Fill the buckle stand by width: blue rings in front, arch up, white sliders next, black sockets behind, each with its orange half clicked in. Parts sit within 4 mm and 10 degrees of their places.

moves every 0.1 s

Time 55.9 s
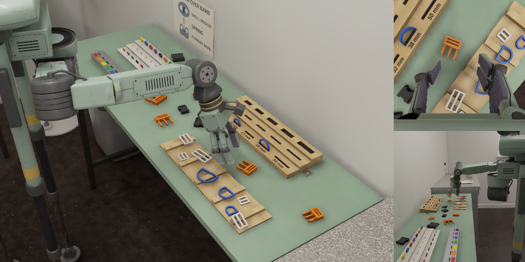C538 R519709503535593486463500407070e417646472

R488500492507523511500
R488499492507523511500
R488500492508523510500
R489500492508523509500
R489500492509523508500
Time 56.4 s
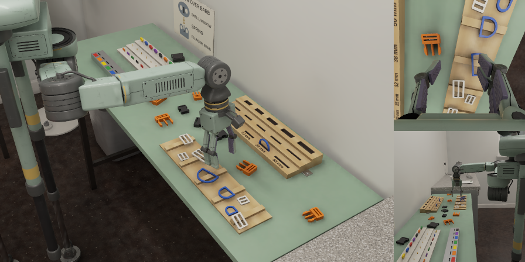C538 R513709498510599490426501433070e422647473

R489500492509524507500
R489501492510525506500
R490501493510524505500
R490500493510524504500
R491500493510524503500
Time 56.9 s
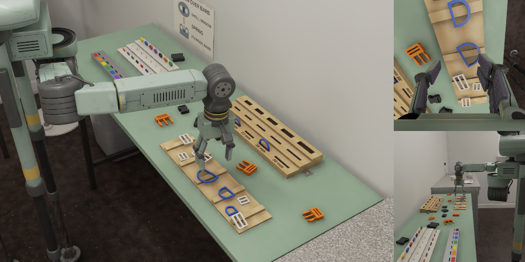C538 R507709494499600506405500470070e420648472

R491501494510524502500
R492501494509524501500
R492502494507525500500
R492502494505526500500
R493503494503526500500
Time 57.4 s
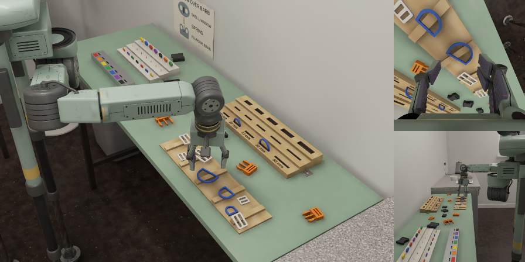C538 R503710491503598519401500514070e411650469

R494502494501526500500
R495503495500525500500
R496503497500522500500e487497499
R497504497500519500500e489498499
R498503498500515500500
